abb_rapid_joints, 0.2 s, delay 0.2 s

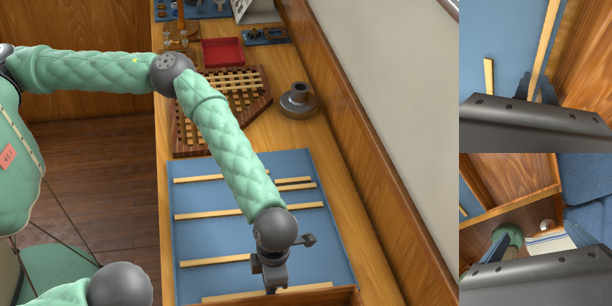R joints 7 106 8 112 110 -97 23, 567 -609 1074, 0 0 -100, 0 -100 0, 110. L joints 102 -13 -104 57 109 -82 74, 810 -371 890, 0 0 -100, 12 -99 0, 23. Torso joints 510. Base. Camera 706 -942 1871, 2 71 -70, 100 -2 0
T_ROB_R: MoveAbsJ [6.7,105.9,7.7,111.5,109.7,-97.0,22.9], vmax, fine, tool0;
T_ROB_R: g_MoveTo 110.0;
T_ROB_L: MoveAbsJ [102.0,-13.5,-104.0,56.6,108.9,-82.4,74.1], vmax, fine, tool0;
T_ROB_L: g_MoveTo 22.7;
Set_torso [509.8];
Set_base [0.0,0.0,0.0];

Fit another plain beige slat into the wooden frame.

T_ROB_L: MoveAbsJ [101.6,-13.4,-104.1,56.8,108.5,-82.1,74.3], vmax, fine, tool0;
